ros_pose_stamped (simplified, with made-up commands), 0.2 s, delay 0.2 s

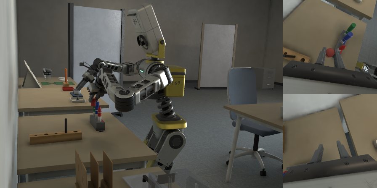R 467 -321 201, 63 11 -77, 17 -99 0, 44. L 384 24 193, 28 -58 -77, -90 -43 0, 25. Base. Camera 447 1745 547, -19 -97 -18, -98 18 4
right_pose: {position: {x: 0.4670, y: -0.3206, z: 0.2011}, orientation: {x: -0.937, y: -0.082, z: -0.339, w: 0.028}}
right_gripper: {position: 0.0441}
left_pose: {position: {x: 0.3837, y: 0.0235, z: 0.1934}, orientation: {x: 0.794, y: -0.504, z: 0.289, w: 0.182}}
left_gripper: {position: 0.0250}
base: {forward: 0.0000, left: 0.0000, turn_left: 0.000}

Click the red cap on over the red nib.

right_pose: {position: {x: 0.4672, y: -0.3207, z: 0.2010}, orientation: {x: -0.937, y: -0.082, z: -0.339, w: 0.028}}
left_pose: {position: {x: 0.3785, y: 0.0127, z: 0.1932}, orientation: {x: 0.793, y: -0.504, z: 0.289, w: 0.182}}
left_gripper: {position: 0.0005}
base: {forward: 0.0001, left: 0.0000, turn_left: 0.000}
